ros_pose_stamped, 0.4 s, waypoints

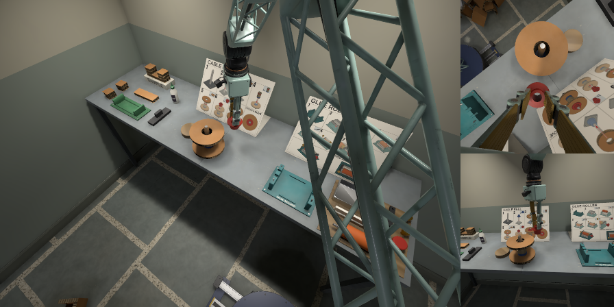R 651 625 191, 1 1 -100, 71 70 1, 38. Base. Camera 42 251 864, 50 33 -80, 55 -84 0
pose: {position: {x: 0.6507, y: 0.6251, z: 0.1908}, orientation: {x: 0.384, y: 0.923, z: 0.006, w: 0.002}}
gripper: {position: 0.0382}
base: {forward: 0.0000, left: 0.0000, turn_left: 0.000}

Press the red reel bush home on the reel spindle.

pose: {position: {x: 0.5961, y: 0.6778, z: 0.2554}, orientation: {x: 0.384, y: 0.923, z: 0.000, w: 0.001}}
gripper: {position: 0.0286}
base: {forward: 0.0000, left: 0.0001, turn_left: 0.000}
